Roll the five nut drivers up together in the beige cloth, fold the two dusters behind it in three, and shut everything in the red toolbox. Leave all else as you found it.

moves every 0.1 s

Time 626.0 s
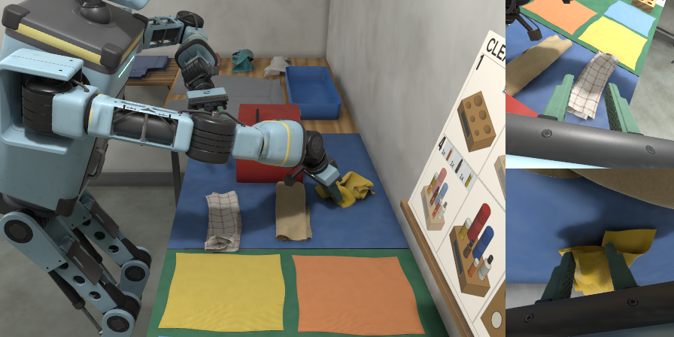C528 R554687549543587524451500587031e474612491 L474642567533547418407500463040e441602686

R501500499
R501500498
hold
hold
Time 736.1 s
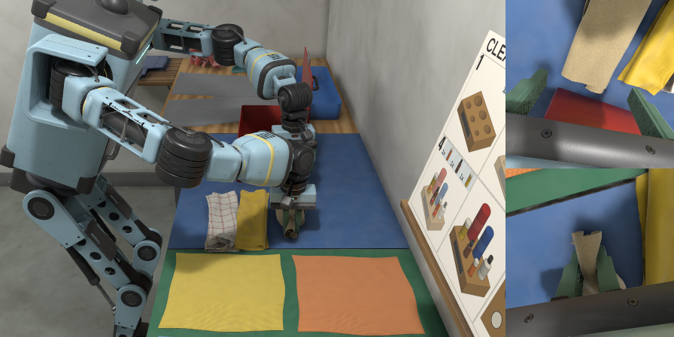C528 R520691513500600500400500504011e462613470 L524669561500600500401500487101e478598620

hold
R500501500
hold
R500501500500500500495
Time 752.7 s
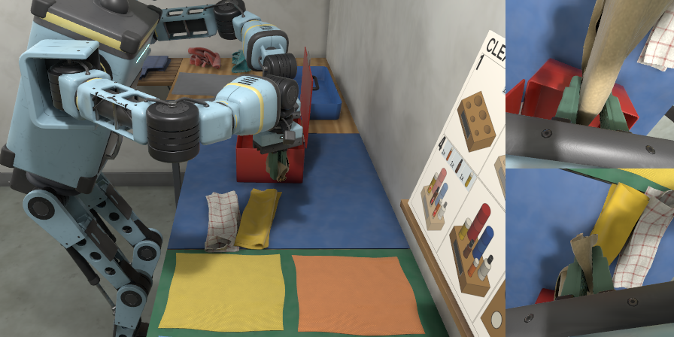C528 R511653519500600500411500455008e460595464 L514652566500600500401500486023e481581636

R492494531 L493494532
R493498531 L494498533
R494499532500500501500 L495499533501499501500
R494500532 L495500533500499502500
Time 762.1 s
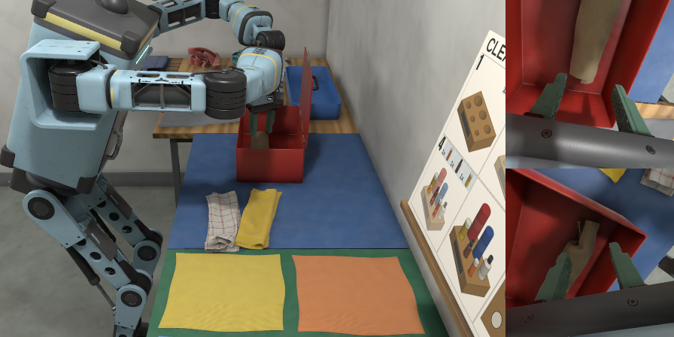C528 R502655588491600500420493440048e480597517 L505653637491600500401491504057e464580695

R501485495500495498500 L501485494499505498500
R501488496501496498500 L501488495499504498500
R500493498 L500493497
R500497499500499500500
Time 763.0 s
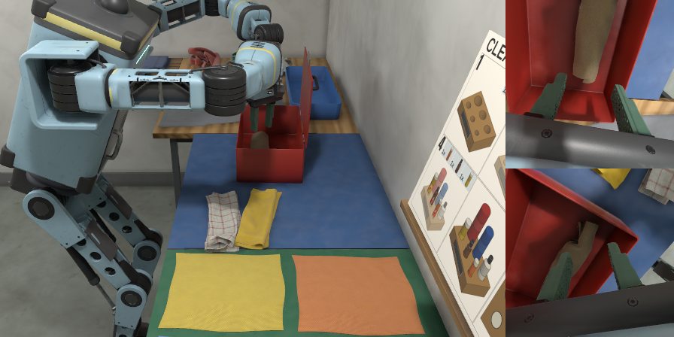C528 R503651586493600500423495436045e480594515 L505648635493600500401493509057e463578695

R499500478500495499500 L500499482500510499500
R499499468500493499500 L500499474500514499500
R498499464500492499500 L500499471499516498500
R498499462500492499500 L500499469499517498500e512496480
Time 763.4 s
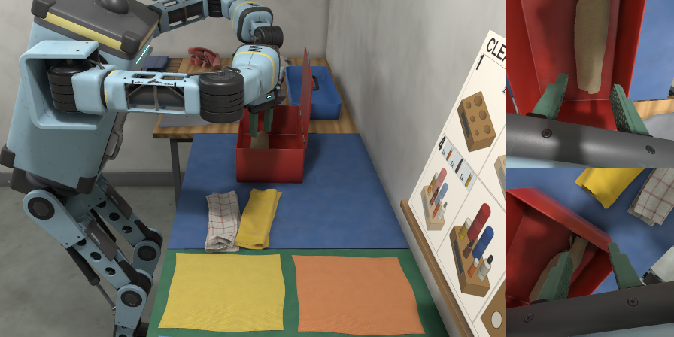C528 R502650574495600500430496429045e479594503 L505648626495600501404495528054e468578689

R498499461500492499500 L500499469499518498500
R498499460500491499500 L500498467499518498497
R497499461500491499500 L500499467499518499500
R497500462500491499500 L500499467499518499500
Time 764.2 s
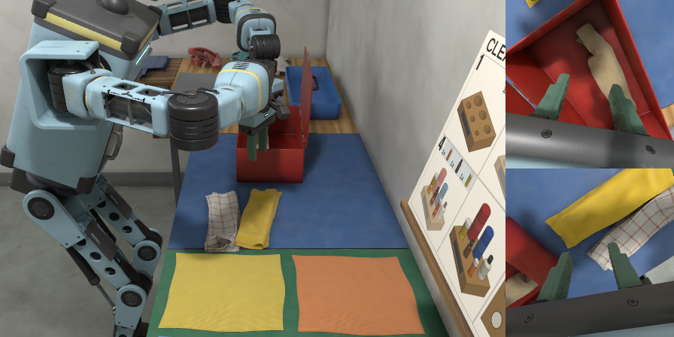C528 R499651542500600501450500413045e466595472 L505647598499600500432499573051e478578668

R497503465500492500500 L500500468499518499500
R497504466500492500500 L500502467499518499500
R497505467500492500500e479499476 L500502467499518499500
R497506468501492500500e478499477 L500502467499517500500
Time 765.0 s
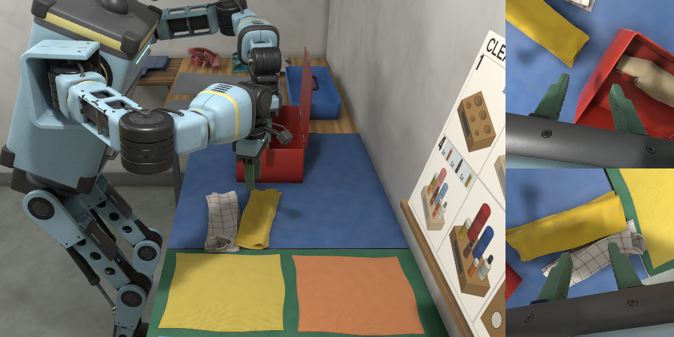C528 R496655513500600502472502404045e448596453 L505649570500600497479502598051e482583643

R497515470501492500500 L500514470499518499500
R497522475501493500500 L500523476498515500500
R497528482501495500500 L500532484498512500500
R498531491502497500500 L500536493499508500500
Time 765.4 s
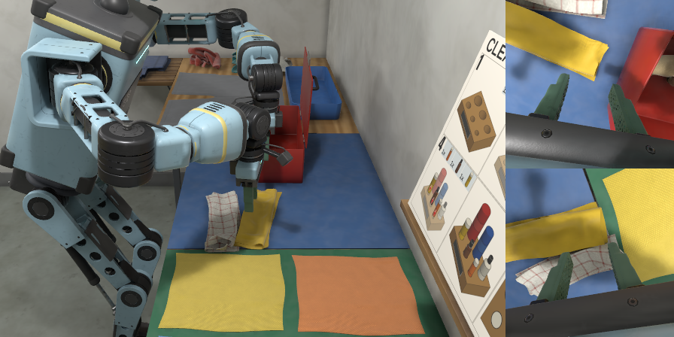C528 R495663503500600504482504402045e440599447 L505657560499600496500504600051e481590633

R499529497502498499500 L500534499499505499500
R500525499 L500531501499503499500
R500521500500499500500e503503502 L500527502499502500500
R500517500501499500500 L500521501499502500500
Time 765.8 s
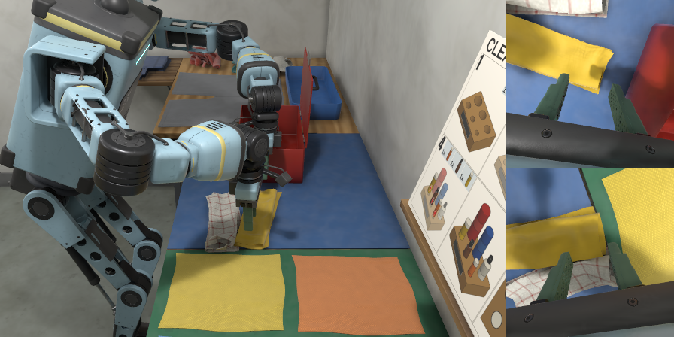C528 R494674501501600506484506401045e439603447 L505671559500600495508505600051e481598632

R500513500 L500516501
L500509501
R500502500
L500500500
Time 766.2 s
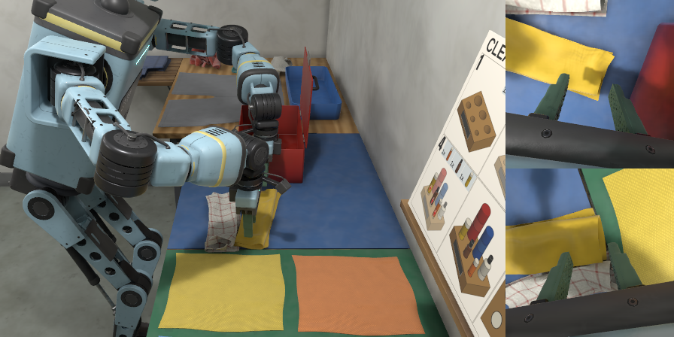C528 R494679501501600507485507401045e439603448 L506677559499600494509506599051e481601632

R500500500
L500500500500501500500
hold
R500502500 L500502500
R500506500 L500506500
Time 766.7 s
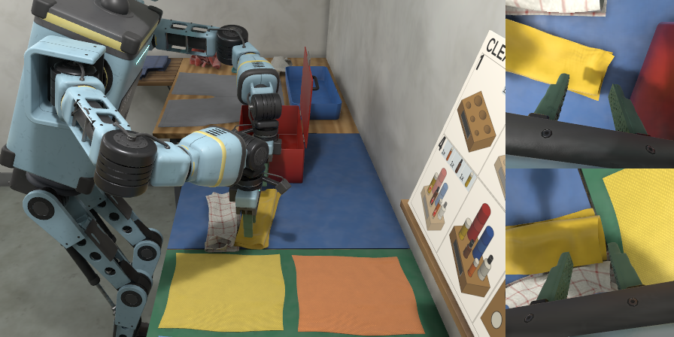C528 R494679501501600507485507401045e439603448 L506677559499600494510506599051e481601632

R501509500 L500510500e499502497
R501512500 L500512500
R501513500 L501512500
R500513500 L500513500
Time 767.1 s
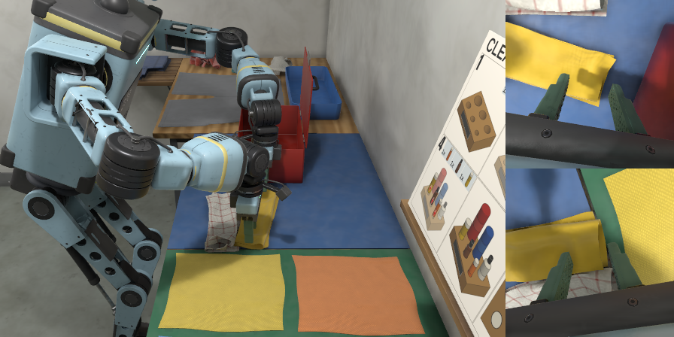C528 R494683501501600507485507401045e440605448 L506681559499600494510506599051e480603631

R501511499500500500503 L501512500
R501510499 L501511500
R501509500 L501509500
R501508500 L500508500
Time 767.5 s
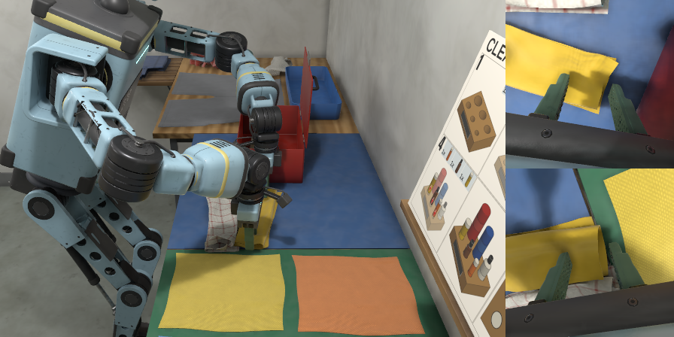C528 R495688501501600507485507401048e441607449 L506686559499600495510506599051e480606630

R500506500 L500507500
R500505500 L500505500
R500503500 L500503500
hold
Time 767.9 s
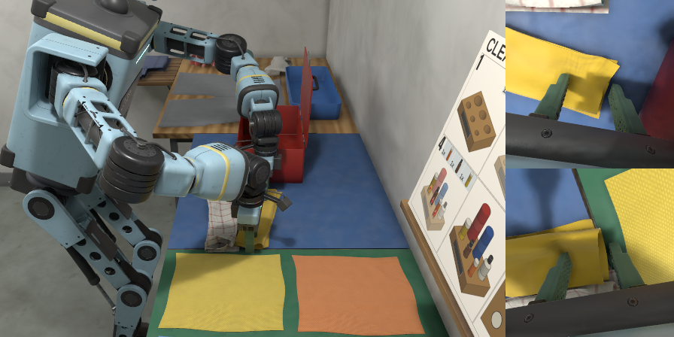C528 R495690501501600506485507401048e441608450 L506689559499600495510506599051e479608629

hold
hold
L500501500
R500501500500500500496 L500502500500500500495
L500502499
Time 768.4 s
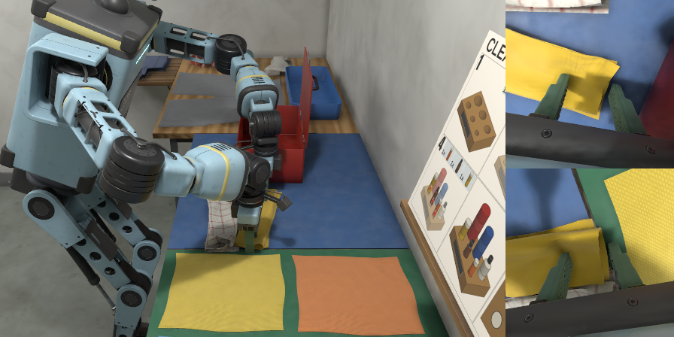C528 R495690501501600506485506401044e442608450 L506689560500600495510505599047e479608629

R500501502501499500496 L500502497499500500495
R501501503 L499502496
R501501503500500500493 L499502495499500500492
R501501504 L499502495
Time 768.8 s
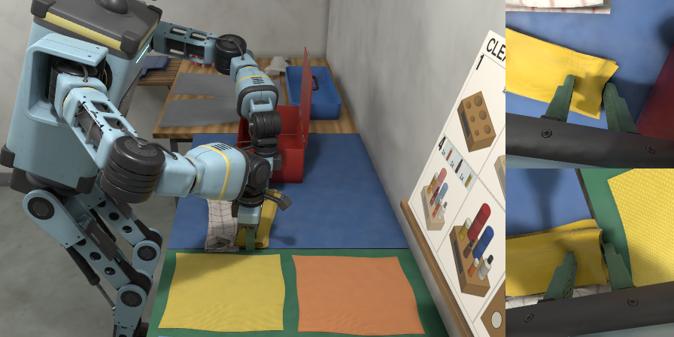C528 R495691502501600506486506401034e442608450 L506689559500600495509505599035e479608629

R500501503500500500497 L500502496500500501497
R500501502 L499502496
R501501502501500500496 L499502496499500500494
R501501502 L499502497
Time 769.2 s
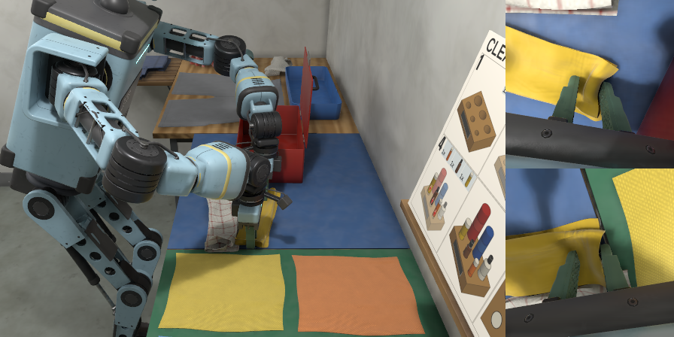C528 R495691503501600506486507401028e442608450 L506689557499600495509505599027e479608627

R501501502 L500501498
hold
L500502499
hold
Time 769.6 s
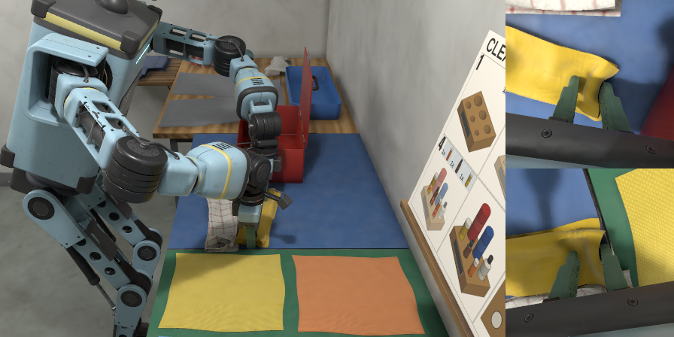C528 R495691503501600507485507401027e443608451 L506689557500600494509506599026e479608627

hold
R500501501500500500494 L500502499500500500495
R500501503500500500490 L500502497500500500490
R501501503 L499502496
R501501503499500500493 L499502497501500500493
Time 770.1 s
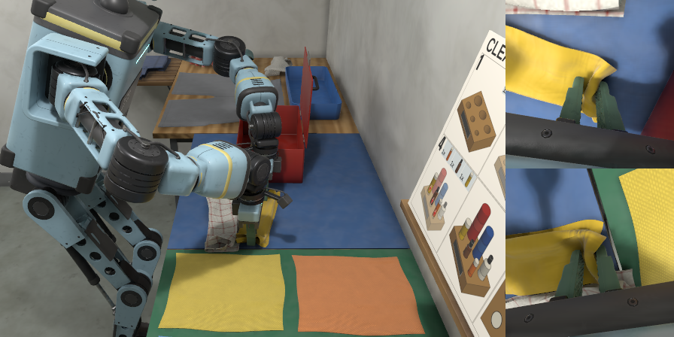C528 R495691504501600507485507401017e443609451 L506689556500600494509506599017e479608626

R501501503 L500502497
R500502503500500500496 L500502497500500501496
R500501503 L500502497
R500501503 L499502497500500500500
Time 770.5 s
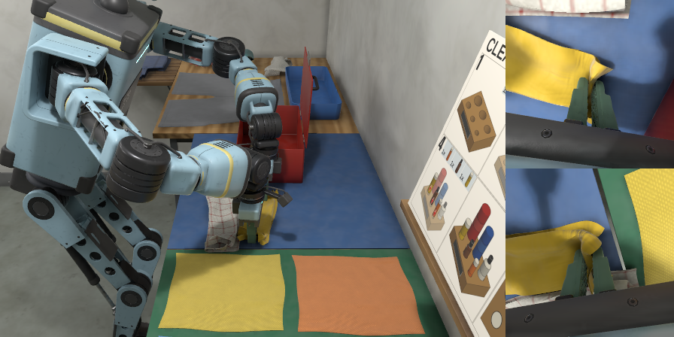C528 R495690505501600507485507401009e444609452 L506689555499600494509506599007e478609625

R501502502
hold
L500502499
R500501500500500500495
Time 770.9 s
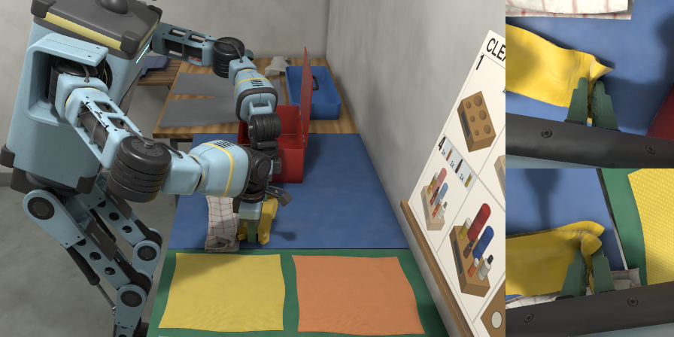C528 R496690506501600507485507401009e444609452 L505689554500600494509506599007e478609624

hold
R500502501
hold
hold
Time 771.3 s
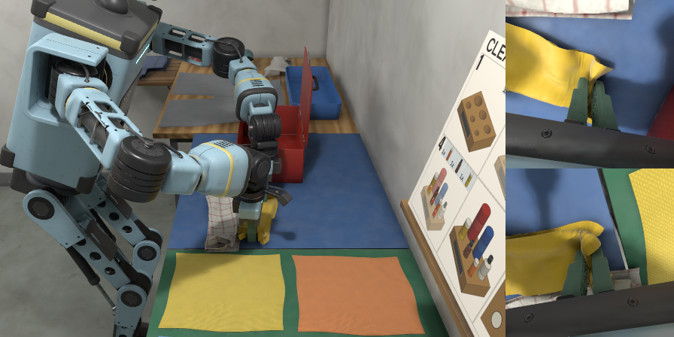C528 R496690506501600507485507401008e444609452 L505689554500600494509506599007e478609624

L500502499
hold
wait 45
R500499500 L500500500
R500496500 L500497500
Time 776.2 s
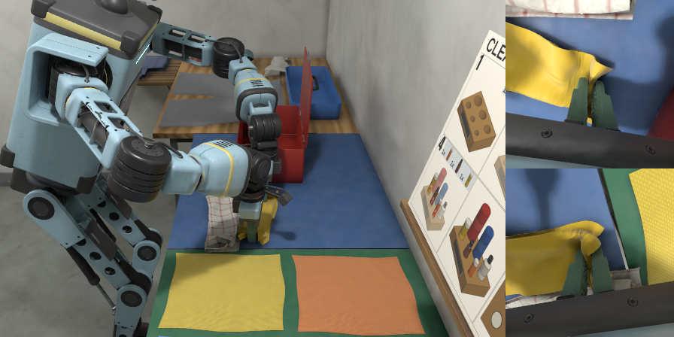C528 R495690506501600507486507401008e444609452 L505689554500600494509506599007e478609624

R501493500 L500493500
R500490500 L500490500
R500488500 L500488499
R500486500 L500486499
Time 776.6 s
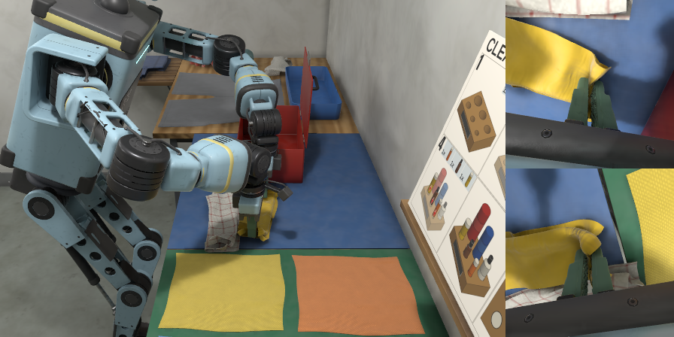C528 R496686506501600507486507401007e444607451 L505685554499600494509506599006e479606624

R500485501 L500485499
R500486501 L500486500
R500492500 L500492500
L501497500
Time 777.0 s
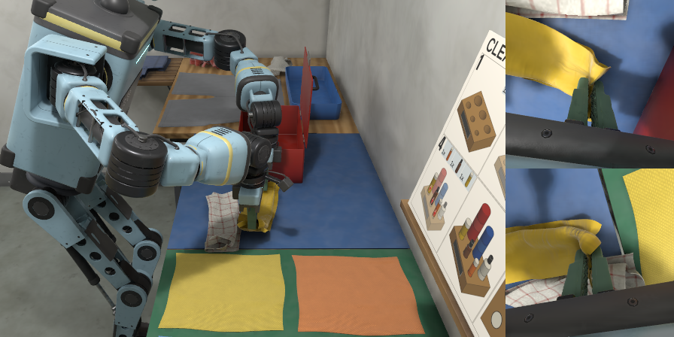C528 R496681507501600507485507401007e443605450 L505680553500600494509506599006e479603625

hold
hold
R500491501 L500491500
R501481501499500500500 L500481501
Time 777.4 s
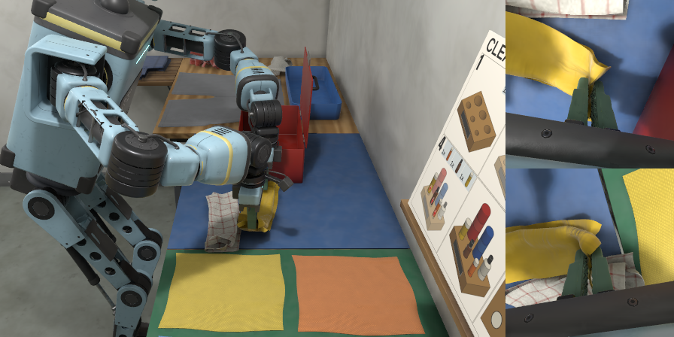C528 R496680507501600507486507401007e443605450 L505678553499600494509506599006e479602625

R502473500 L501473501501500500500
R502470500 L501470501
R502467500499499500500e501485499 L501467501501499500500
R502466501 L501466502
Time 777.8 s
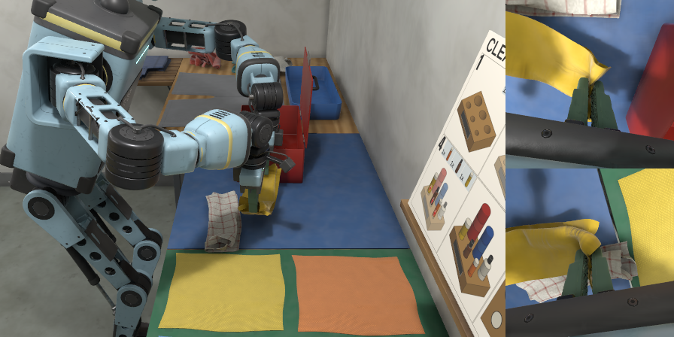C528 R496667507501600506486506401007e443600450 L506666554500600495509505600006e480595627

R503465503 L502465503
R503467506499500500500 L503466506501500500500
R504471512499499500500 L503470513501499500500
R506474520499498500500 L504474521501499500500
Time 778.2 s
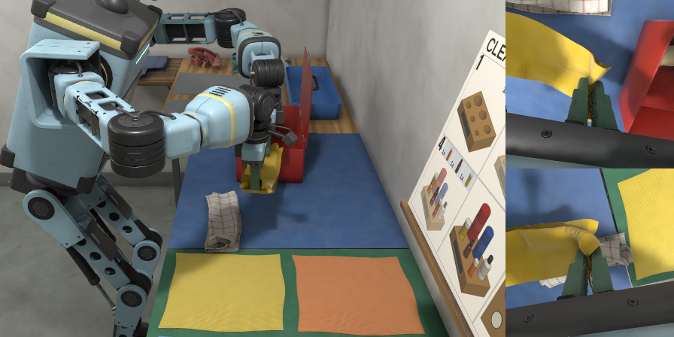C528 R498654509501600505487505401007e446595451 L507652555500600496508504600006e481587630

R508481527 L505481528501498499500
R509487531499499499500 L506487531e501486529
R508493533499499499500e524493522 L506493534501499499500
R508497534499498499500 L506497534501499499500
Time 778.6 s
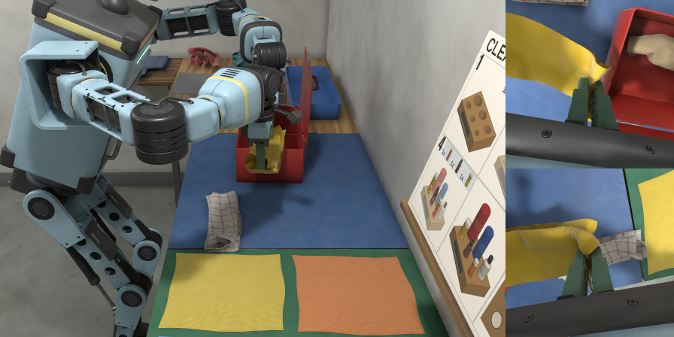C528 R501646523502600504489504401007e455592459 L509645570502600497506503600006e481581643

R508499535499498498500 L505499535500498499500
R508500535 L505500535500498499500
R508500535500499499500 L506500535
R508500534500498499500 L506500534501499499500
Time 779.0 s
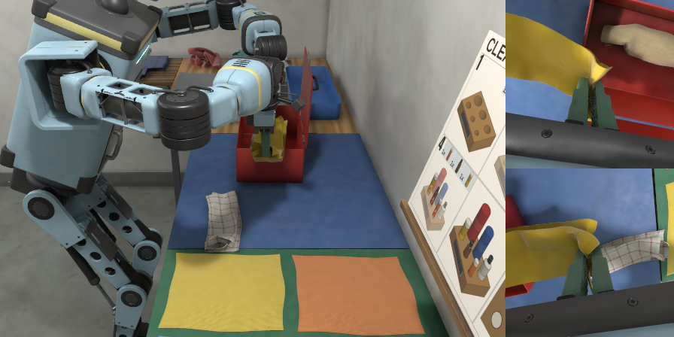C528 R505646538503600503491503400007e465592470 L511644585503600497504503600006e480580657

R508500534500498498500 L506500534501498499500
R508500534 L506500535
R508500534499499499500 L506501535501499499500
R508501534499499499500e515496533 L506501535501499499500
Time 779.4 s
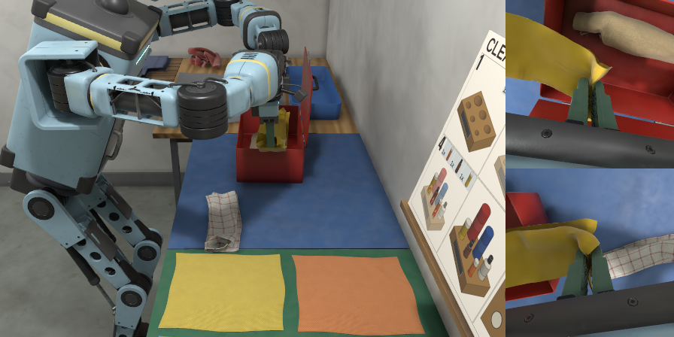C528 R508646550505600502493503400007e472592483 L514644598505600498502502600006e478581669

R508501535500498498500 L506501535500499499500
R508500534500498498500 L505501534500498499500e489497526
R508501534 L505501534
R508501534499499498500 L506500534501499499500
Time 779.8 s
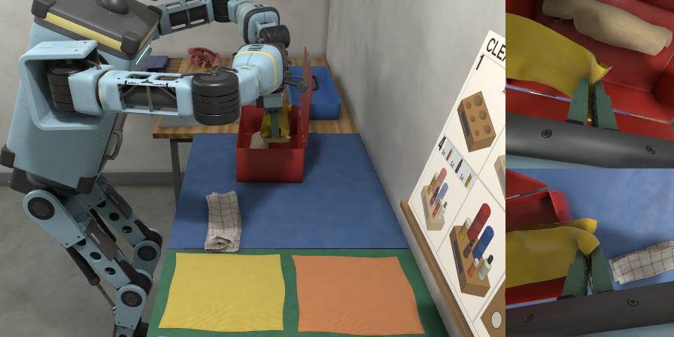C528 R512646565506600501496502400007e478591497 L516645613506600499500501600006e473580680

R508501535 L507501535501499498500
R508501535500499498500 L507501535
R508502535500498499500 L506502535500499499500
R508504534500498499500 L506505534501499499500
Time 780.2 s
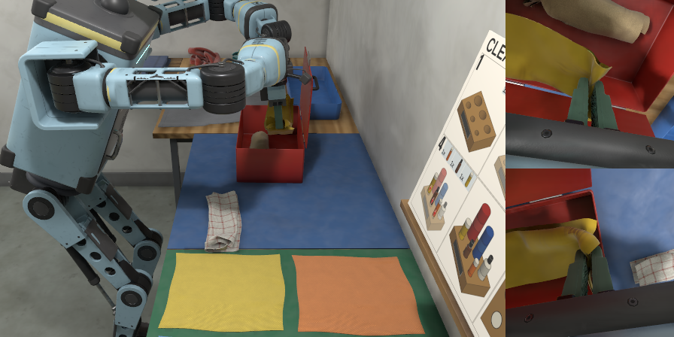C528 R516647582508600501498501400007e480591512 L519645629508600499498501600006e468581690

R508509532500499498500 L507510532501499498500
R507515528499499498500 L506516528
R506524520 L505524519e495508508
R504530511 L503530510
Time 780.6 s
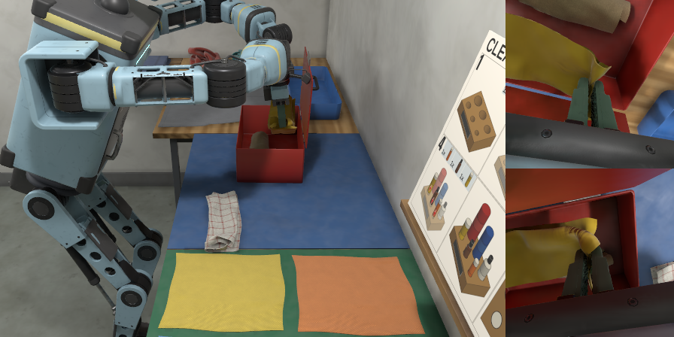C528 R519652593510600500499500400007e480595525 L521650641510599500497500600006e464585696

R503532503 L502531503
R502529501 L502529501
R502525500 L501525500
R501521500 L501522500
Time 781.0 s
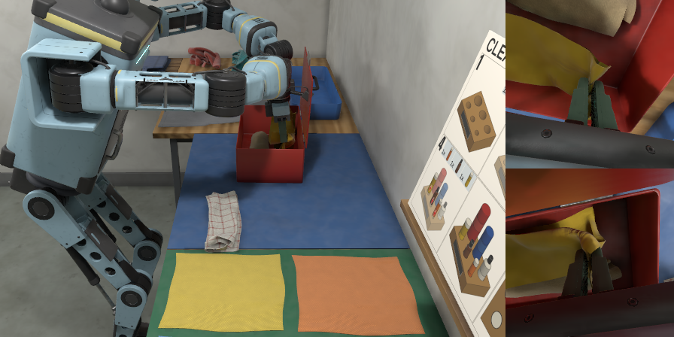C528 R520666595510599499499500400007e480601528 L522665642510600500498500600006e465590695

R501517500 L501518500
R501514500 L501514500
R501508500 L500507499
L500502500
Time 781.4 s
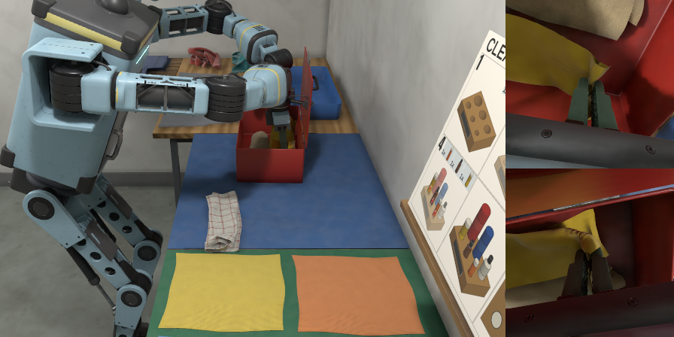C528 R521672595510599499499500400007e479605529 L523670642510599500498500600006e466593694

hold
hold
hold
R500505500 L500505500
R501510500 L500510500
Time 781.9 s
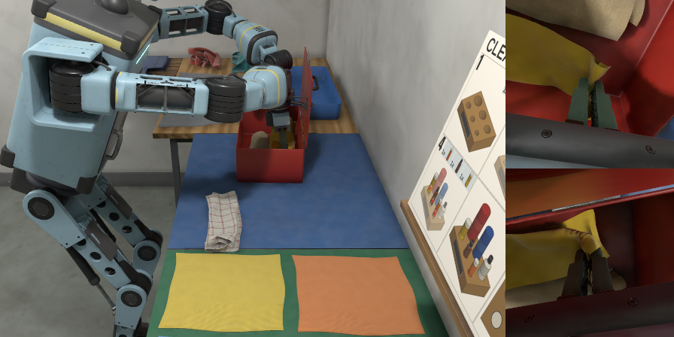C528 R521674595510599500499500400007e479605529 L523672642510599500498500600006e466594694

R501514501 L501515500
R502515500 L502516500
R501517500 L501517499
R501518500 L501517500
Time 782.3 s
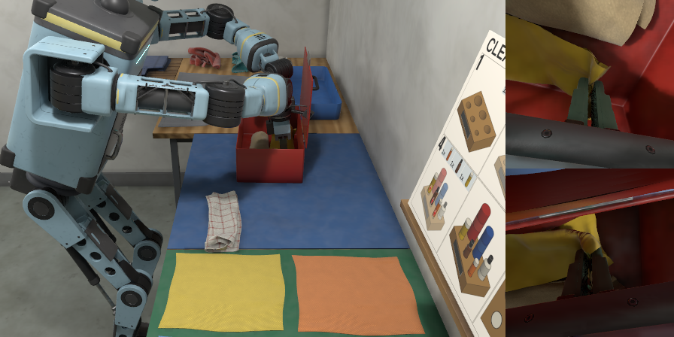C528 R521681595510599499499499400007e478609530 L523679642510600500498500600006e467597693

R500516500 L501515501
R500514500501500500500 L500514501
R500511500 L500512500e501502498
R501509499 L500510500
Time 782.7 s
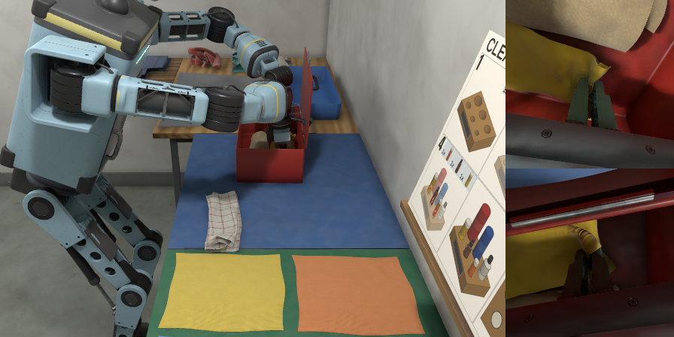C528 R521686595510599500499500400007e478612531 L524685642510599500498500600006e467600692

R500508500 L500507500
R500506500 L500506500
R500503500
hold
hold
